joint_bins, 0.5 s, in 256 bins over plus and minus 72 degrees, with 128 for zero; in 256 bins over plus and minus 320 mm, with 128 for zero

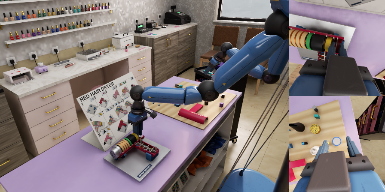R joints 5 2 118 0 -90 0, 533 -258 159, 50 -5 -86, -9 -100 0, 60. L joints 32 35 58 -4 -91 -33, 549 529 67, 0 8 -100, 0 -100 -8, 16. Torso joints 762. Base. Camera -44 1166 730, 57 -68 -46, -78 -63 -4

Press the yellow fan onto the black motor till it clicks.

128 128 128 128 128 128 163 128 128 127 128 128 128 47 128 128 128 128
